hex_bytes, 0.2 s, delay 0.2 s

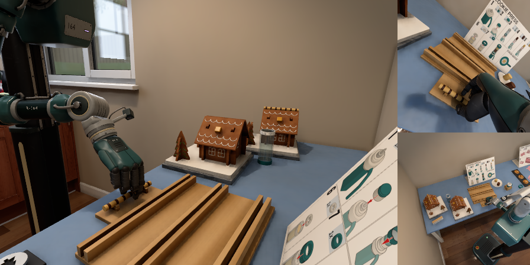R -162 277 478, 0 100 0, 85 0 -52, 13, tips 15 27 124, 15 66 125, 6 44 75, -10 40 66, -22 39 60. Base. Camera 308, 0 25 97, 100 -2 0

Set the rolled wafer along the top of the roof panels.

800800800800800800E7680082E8017FF7CF7FD800800800800800800800800800800800800
